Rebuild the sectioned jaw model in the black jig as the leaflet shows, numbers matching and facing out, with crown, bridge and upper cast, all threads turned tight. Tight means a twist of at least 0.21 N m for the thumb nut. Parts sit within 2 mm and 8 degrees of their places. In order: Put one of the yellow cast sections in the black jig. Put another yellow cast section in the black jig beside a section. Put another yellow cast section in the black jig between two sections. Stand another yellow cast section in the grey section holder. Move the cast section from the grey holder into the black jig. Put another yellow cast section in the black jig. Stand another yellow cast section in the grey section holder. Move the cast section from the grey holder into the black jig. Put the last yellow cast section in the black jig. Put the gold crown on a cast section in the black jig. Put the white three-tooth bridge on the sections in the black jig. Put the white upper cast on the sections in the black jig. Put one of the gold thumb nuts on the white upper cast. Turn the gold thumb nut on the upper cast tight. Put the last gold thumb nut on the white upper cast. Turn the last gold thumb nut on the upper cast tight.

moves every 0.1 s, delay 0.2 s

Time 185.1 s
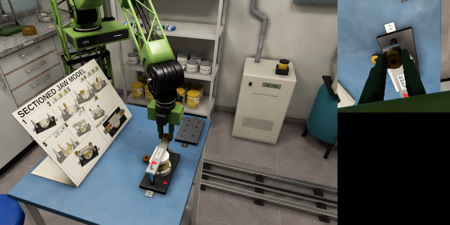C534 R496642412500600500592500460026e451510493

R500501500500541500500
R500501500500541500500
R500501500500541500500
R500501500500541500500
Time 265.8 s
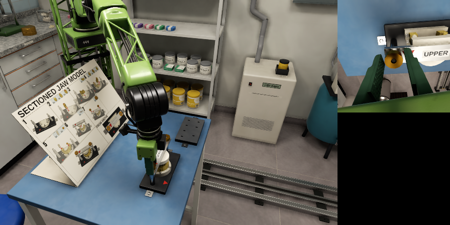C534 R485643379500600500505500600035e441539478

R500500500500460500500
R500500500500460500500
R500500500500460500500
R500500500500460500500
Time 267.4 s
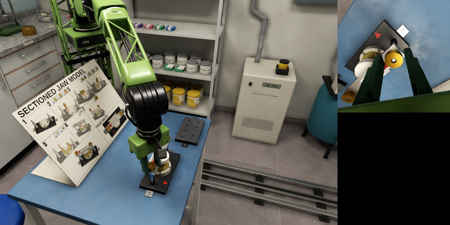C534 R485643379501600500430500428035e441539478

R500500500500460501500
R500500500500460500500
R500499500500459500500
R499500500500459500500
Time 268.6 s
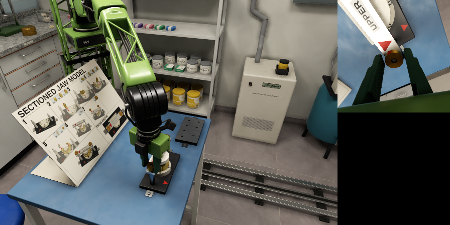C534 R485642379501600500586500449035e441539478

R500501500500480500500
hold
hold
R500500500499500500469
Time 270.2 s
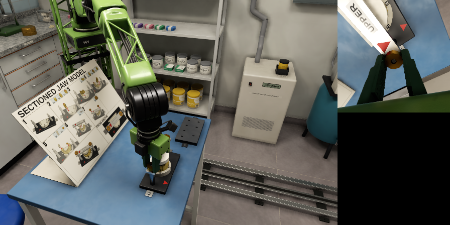C534 R485643379500600500573500432027e441539478

R500499500500541500500
R500499500500541500500
R500499500500541500500
R500499500500540500500
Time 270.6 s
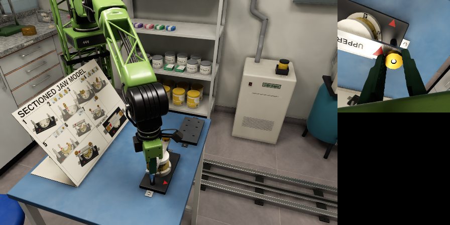C534 R485643379500600500521500402027e441539478

R500499500500540499500
R500499500500541499500
R500499500500541500500
R500499500501540500500
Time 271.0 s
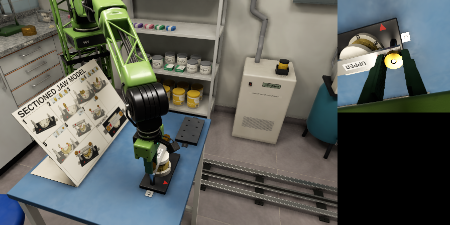C534 R485643379500600499462500407027e441539478

R500499500501540500500
R500499500500541500500
R500499500500541499500
R500499500500541499500
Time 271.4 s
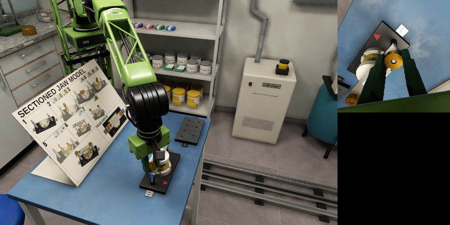C534 R485643379500600500416500445027e441539478

R500499500500541500500
R500499500500540500500
R500499500500540499500
R500499500500541499500
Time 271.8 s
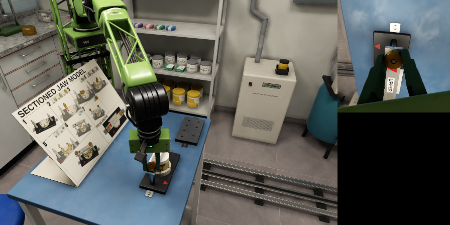C534 R485643379500600500400500503027e441539478

R500499500500541500500
R500499500500541500500
R500499500500541499500
R500499500500540499500
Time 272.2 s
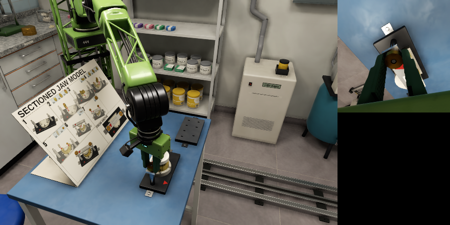C534 R485643379500600500420500560027e441539478

R500499500500541500500
R500499500500534500500
R500499500500519500500
hold
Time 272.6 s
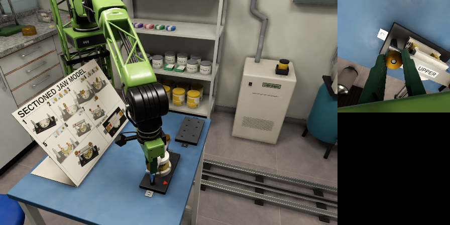C534 R485643379500600500465500594026e441539478

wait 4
R499498500
hold
hold
R500498500500516500500
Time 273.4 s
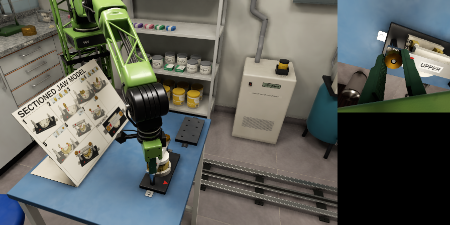C534 R485643379500600500474500596026e441539478

R500498500500527500500
R500498500500521500500
R500499500500509500500
hold
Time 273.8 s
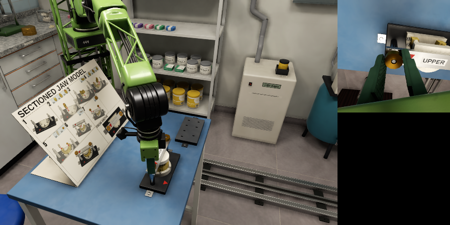C534 R485643379500600500496500600028e441539478

hold
R500499500500508500500
R500499500500514500500
R500499500500511500500
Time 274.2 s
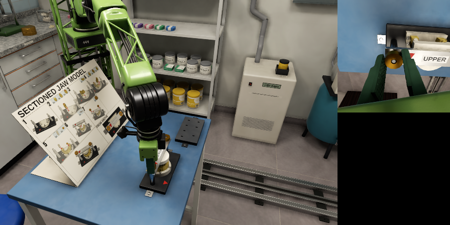C534 R485643379500600500500500600028e441539478

R500499500500504500510
hold
hold
R500500500500501500500
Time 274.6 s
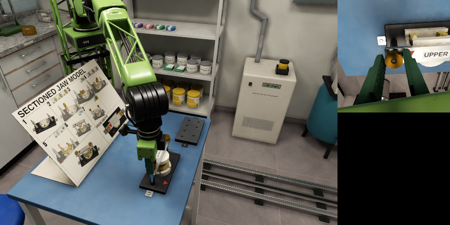C534 R485643379500600500511500599036e441539478

hold
hold
R500493500
R500484501
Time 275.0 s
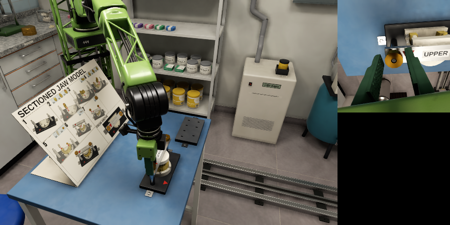C534 R485642379500600500512500599038e441539478

R498477504499500499500
R497475507497500498510
R495474510493500497500
R494474514490500496517
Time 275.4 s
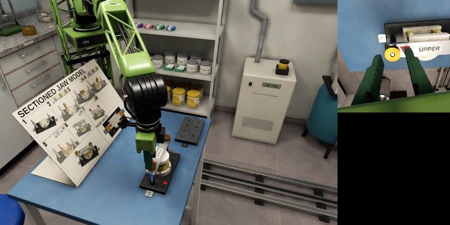C534 R485636380501600499512501599038e441534479

R492472518489500495500
R490470520488500494500
R490468521487500494509
R490468521487500495500
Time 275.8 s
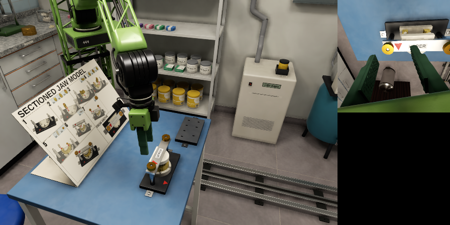C534 R482624386507598484513515598057e437509487

R492472519489500495505
R494478514492500496500
R496487508496500498500
hold
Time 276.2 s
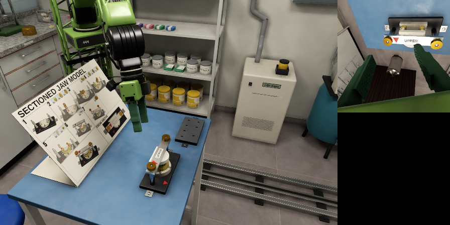C534 R478612395515593467515531594069e432485499

R500499500500500500500
R500500500
hold
hold
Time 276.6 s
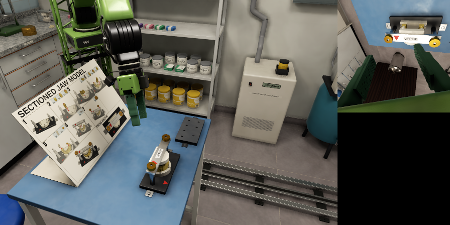C534 R478609396516592464515533593069e430480502

hold
hold
hold
hold
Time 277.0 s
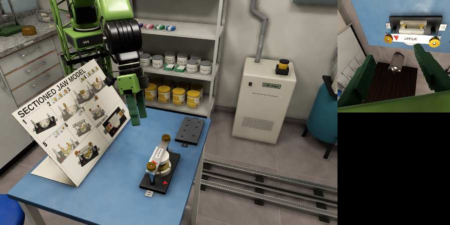C534 R478609396516592464515533593069e430480502

hold
hold
hold
hold
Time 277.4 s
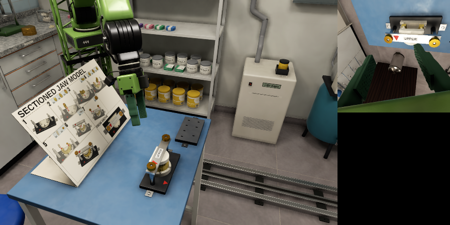C534 R478609396516592464515533593069e430480502

done
